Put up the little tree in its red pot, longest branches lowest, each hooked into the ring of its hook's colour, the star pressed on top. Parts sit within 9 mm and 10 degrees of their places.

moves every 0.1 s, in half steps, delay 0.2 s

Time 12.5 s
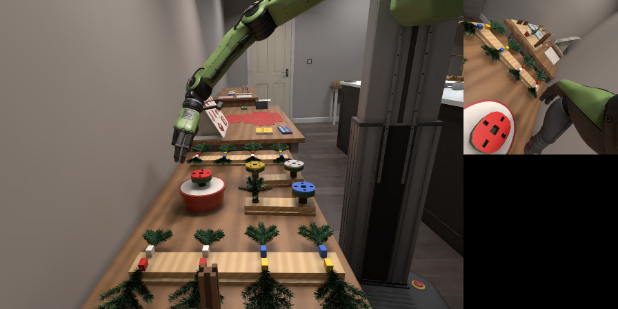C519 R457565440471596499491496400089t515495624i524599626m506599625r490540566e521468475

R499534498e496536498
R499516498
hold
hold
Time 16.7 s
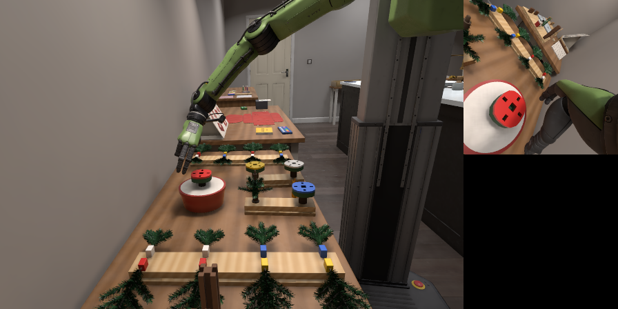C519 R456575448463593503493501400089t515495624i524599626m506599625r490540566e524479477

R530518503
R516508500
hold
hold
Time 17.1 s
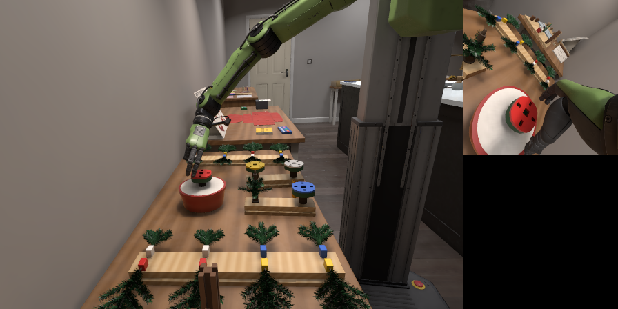C519 R463580449468595499495497400089t515495624i524599626m506599625r490540566e526482479

hold
hold
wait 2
R511506501499498498500
R523514501499496498500
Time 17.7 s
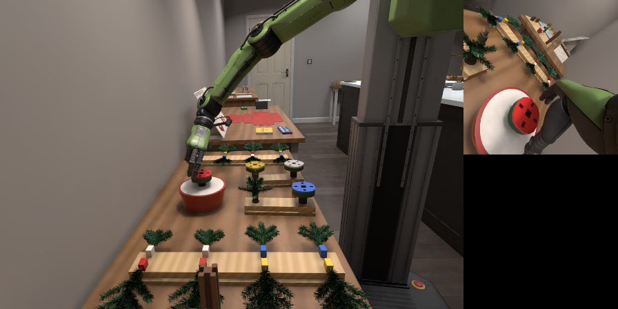C519 R464580449468595499495498400089t515495624i524599626m506599625r490540566e526482479

R525524502500498500500
R521530500500502503500
R514528498498504504500
R504522499500502506500
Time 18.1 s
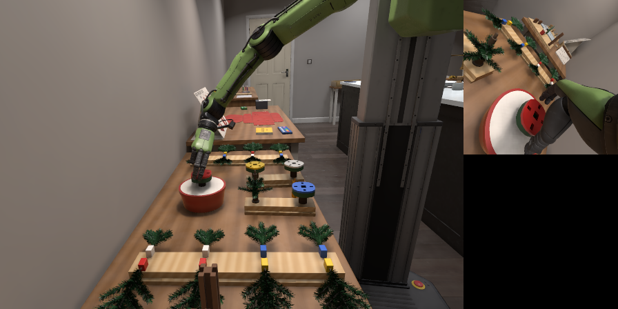C519 R468583449468595499496497400089t515495624i524599626m506599625r490540566e528483480

R502512499
hold
R500500500500500500500
Rt500504500i500496500m500496500
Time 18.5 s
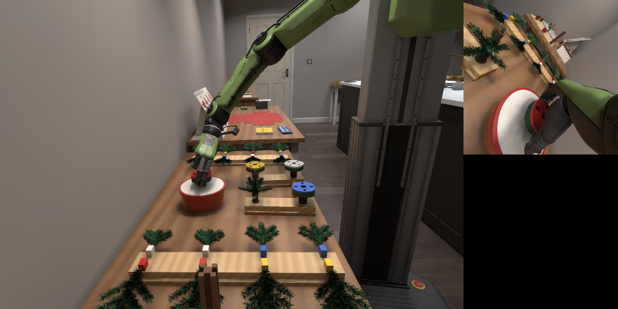C519 R469587449465594499494497400089t515495624i524599626m506599625r490540566e530488480

Rt500505500m500495500
Ri500496500m500495500
Rt500504500i500496500m500495500
Rt500504500i500496500m500495500
Rt500504500i500496500m500495500
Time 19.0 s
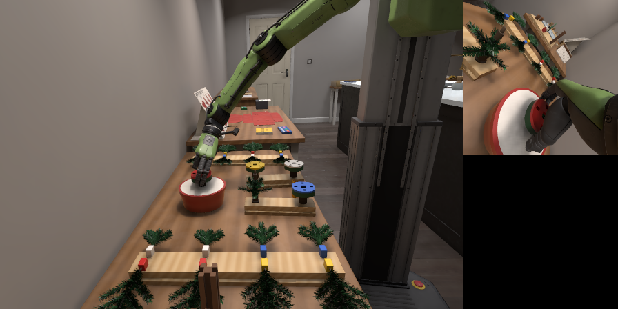C519 R469587449465594499494497400080t515500625i523594626m506594625r490540566e530488480

Rt500504500i500496500m500495500
Rt500504500i500496500m500495500
Rt500504500i500496500m501500500
Rt500504500i500496500
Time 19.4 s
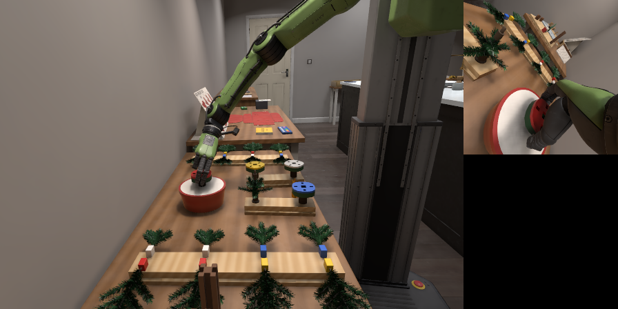C519 R469587449465594499494497400070t515504625i523589626m506589625r490540566e530488480

Rt500504500i500501500m500501500
Rt500499500i500501500
Rt501516499i500491500m500491499r500500498
Rt502533495i499481499m500482497r500500497
Rt503546488i498475497m500476495
R500494500500496500500r500500497
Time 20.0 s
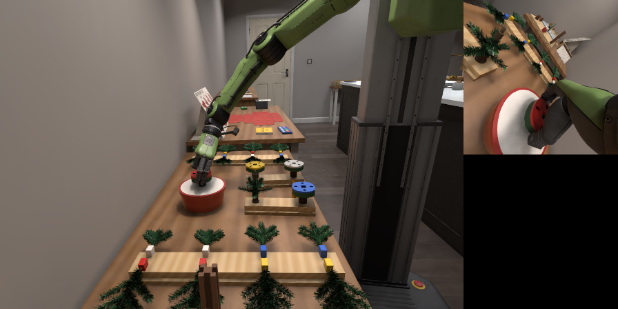C519 R469587449465594499494497400065t515508625i524588625m506589625r490540566e530488480

R500488503500494500500t504546486i498475496m499476494r500500497
R500486506499492498500m499475494
R502484511500492500500i498474496r500500497
R503484524498494501500
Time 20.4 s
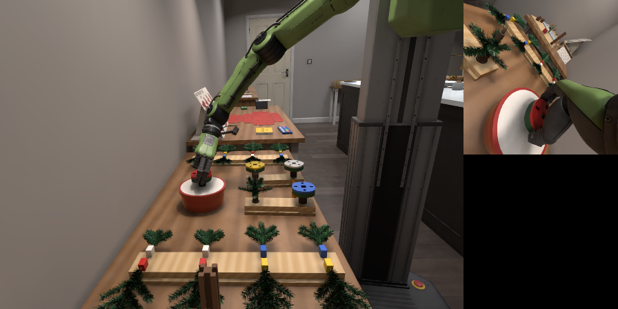C519 R469587449466594498496497400061t516511625i524587625m507587625r490540562e530487480

R500486537498496501500t501544486r500501497
R498488547
R500492551
R499494554r500501498
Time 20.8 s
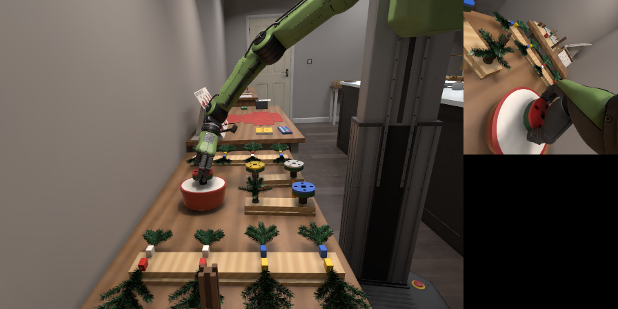C519 R469586452466594495501495400061t519512625i524588625m506587625r490541559e530487480

R501492550503502500500
R501492552504504502500
R500492545503504500500
R501488526501506502500
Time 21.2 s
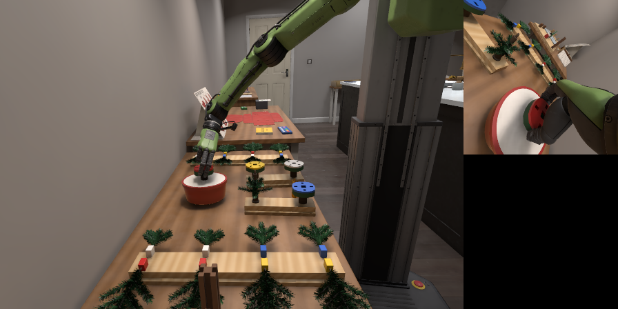C519 R470586461466594496500495400061t519512625i524588625m506587625r490542556e532489481

R501496510501508502500
R500498497500506500500
R499506498t500535492i498480498m500481496r500501500
Rt501512499i499493500m500493499
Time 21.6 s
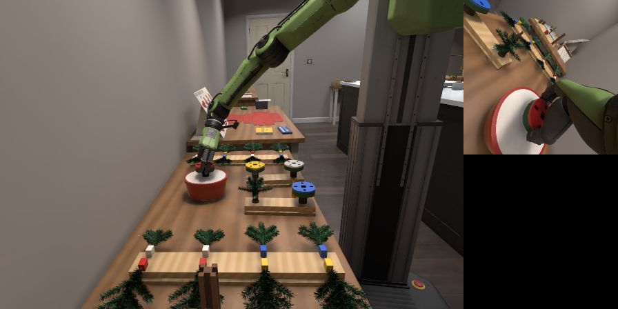C519 R470586467466594498496496400061t519511625i524587625m506587625r490542556e534490481

R498500504498500501500t502499500i500501500m500499500r500499500
R498500507t502497500i500501500m499501500r500499500
Rt501496500i500502500m499501500
Rt501495500i499502500m499502500
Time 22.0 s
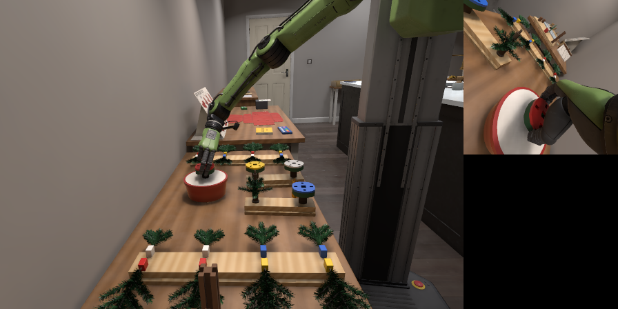C519 R470587466466594499495497400064t518511624i525590625m507589626r490543556e533491481

Rt499486499i499510500m500510499r500499504
Rt498485500i498514499m500516499r500498506
Rt497489500i498511499m500515499r500499508
Ri499502500m500504500
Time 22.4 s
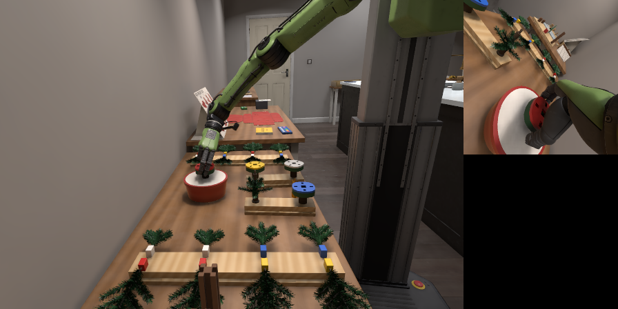C519 R470587467466594498495496400076t519504624i525595625m506595626r490542557e533491481

Rt498501500i500495501m500495500r500500504
Ri501494501m500491500
R502498499i500495500m500494500
R500490500500498497500i500498500
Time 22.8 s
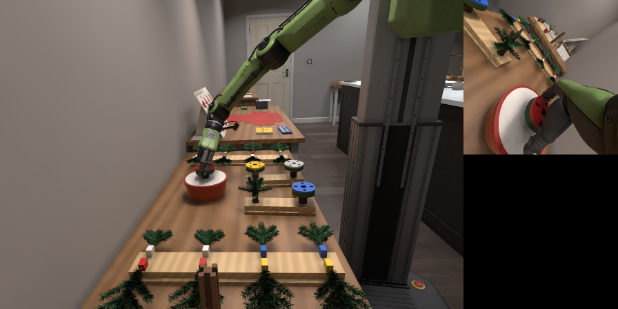C519 R470587467466594498495496400096t516494624i523604625m506605625r490540565e533491481

R498478501499496496500
R498472501499496493500
R500470500498496491500
R500468500496494493500
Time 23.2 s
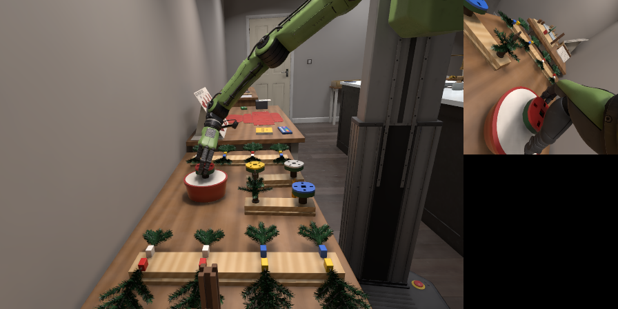C519 R469585467468595497496496400090t515495624i523599625m506599625r490540566e532490481

R500468500496494493500
R500480500
R502492499
R503498500500500500500
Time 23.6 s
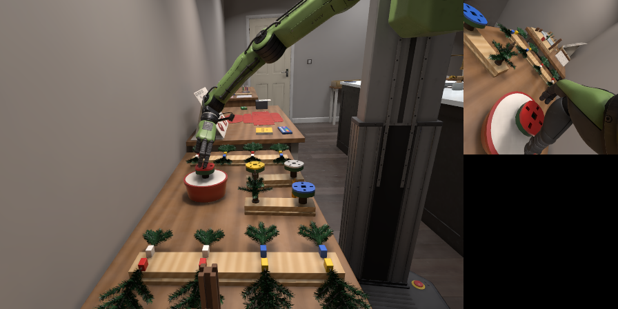C519 R469579467474596494500494400090t515495624i523599625m506599625r490540566e530486482

hold
hold
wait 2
R482504495504506507500t500509500i500491500m500491500
R461508492506512513500t500512500i500488500m500487500
